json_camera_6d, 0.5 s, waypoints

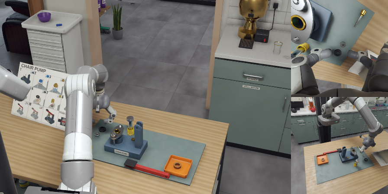R -232 128 1931, -3 84 55, -100 -2 -2, 41, tips 0 -33 158, 30 122 159, 0 32 160, -30 122 159. Camera 1285, -1 -83 -55
{"arm": {"position": [-0.232, 0.128, 1.931], "rotation": [0.011, 0.546, -0.838, -1.000, -0.018, -0.025], "gripper": 0.041, "thumb": [0.000, -0.033, 0.158], "index": [0.030, 0.122, 0.159], "middle": [0.000, 0.032, 0.160], "ring": [-0.030, 0.122, 0.159]}}

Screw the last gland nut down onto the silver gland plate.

{"arm": {"position": [-0.252, 0.179, 1.989], "rotation": [0.152, 0.542, -0.826, -0.987, 0.047, -0.151], "gripper": 0.041, "thumb": [0.000, -0.034, 0.158], "index": [0.030, 0.125, 0.156], "middle": [0.000, 0.032, 0.160], "ring": [-0.030, 0.126, 0.155]}}
